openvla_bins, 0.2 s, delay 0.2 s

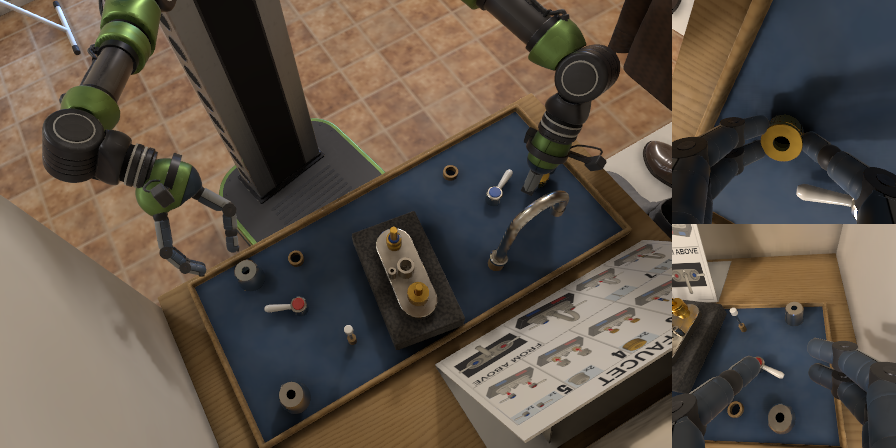R -177 44 786, 50 83 27, -82 55 -15, 38, tips 0 -28 145, 12 27 146, -12 27 147. L 367 -89 978, 20 31 93, -55 82 -16, 25, tips 0 22 145, 12 -20 146, -12 -21 147. Base. Camera 914, -12 -42 -90

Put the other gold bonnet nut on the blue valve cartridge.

128 128 128 128 128 128 77 128 128 128 128 128 128 128 128 128 127 124 120 128 128 128 21 128 128 128 128 128 128 128 128 128 128 128 128
